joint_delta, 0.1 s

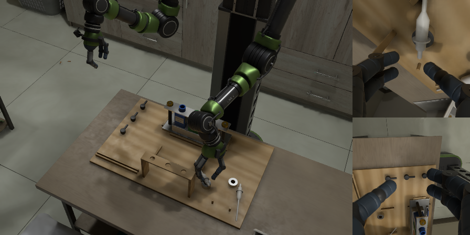R joints 28 12 117 17 -101 154, 478 -411 322, -14 -1 -99, -99 -8 14, 39, tips 0 -28 145, 12 28 147, -12 28 146. L joints -15 22 59 -29 -94 -25, 629 152 89, 42 5 -90, -61 76 -24, 32, tips 0 25 145, 12 -24 147, -12 -24 146. Torso joints 785. Base. Camera 1427 415 1298, -61 -31 -73, -46 89 1

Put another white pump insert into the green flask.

R501499503501499500501t500500500i500500500m500500500 L507545423519485512501t500501500i500500500m500500500 B500500500
